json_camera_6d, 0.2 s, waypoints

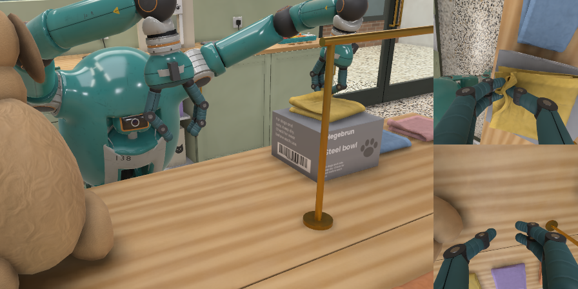R -69 -27 768, 15 93 34, 92 -26 30, 31, tips 0 -25 145, 12 24 146, -12 24 146. L 295 -142 1106, -13 81 57, 59 52 -62, 0, tips 0 8 142, 12 -8 144, -12 -10 144. Camera 463, -3 -93 -38
{"right": {"position": [-0.069, -0.027, 0.768], "rotation": [-0.365, -0.266, 0.892, 0.919, -0.255, 0.300], "gripper": 0.031, "thumb": [0.000, -0.025, 0.145], "index": [0.012, 0.024, 0.146], "middle": [-0.012, 0.024, 0.146]}, "left": {"position": [0.295, -0.142, 1.106], "rotation": [0.800, -0.253, 0.545, 0.587, 0.523, -0.618], "gripper": 0.000, "thumb": [0.000, 0.008, 0.142], "index": [0.012, -0.008, 0.144], "middle": [-0.012, -0.010, 0.144]}}

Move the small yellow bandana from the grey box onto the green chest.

{"right": {"position": [-0.069, -0.027, 0.768], "rotation": [-0.365, -0.266, 0.892, 0.919, -0.255, 0.300], "gripper": 0.032, "thumb": [0.000, -0.025, 0.145], "index": [0.012, 0.024, 0.146], "middle": [-0.012, 0.024, 0.146]}, "left": {"position": [0.296, -0.142, 1.105], "rotation": [0.799, -0.252, 0.545, 0.587, 0.524, -0.618], "gripper": 0.000, "thumb": [0.000, -0.009, 0.133], "index": [0.012, 0.006, 0.138], "middle": [-0.012, 0.005, 0.138]}}
